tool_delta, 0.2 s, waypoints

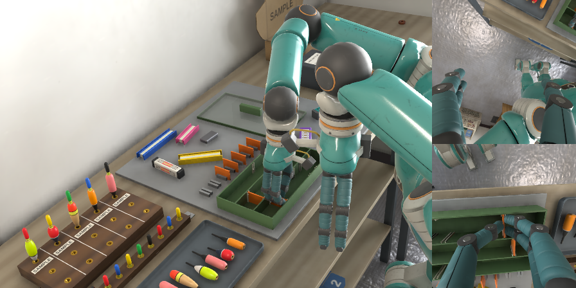R 68 801 947, -5 100 -5, -58 -7 -81, 0, tips 0 -8 145, 12 7 146, -12 7 147. L 135 567 636, 0 100 0, 28 0 96, 126, tips 0 75 145, 12 -74 147, -12 -74 147. Base. Camera 1626, -5 56 83, 100 9 0

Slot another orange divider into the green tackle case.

R500500500500500500500t500499500i500501500m500501500 L500500500 B500500500
